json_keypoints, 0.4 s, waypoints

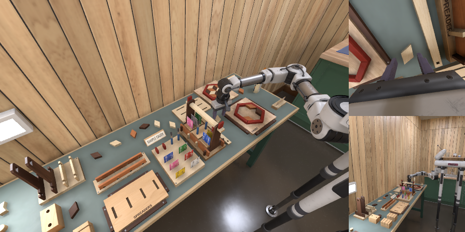R 692 82 51, 0 0 -100, 24 97 0, 53. Base. Camera 243 703 809, 58 -38 -72, -58 -82 -4
{"arm": {"points": [692.5, 82.8, 171.0, 683.6, 46.6, 51.2, 700.9, 117.9, 50.8]}, "base": [0.0, 0.0, 0.000]}

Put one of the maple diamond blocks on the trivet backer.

{"arm": {"points": [693.6, 83.3, 144.9, 684.9, 47.1, 25.1, 702.1, 118.5, 24.7]}, "base": [0.0, -0.1, 0.000]}
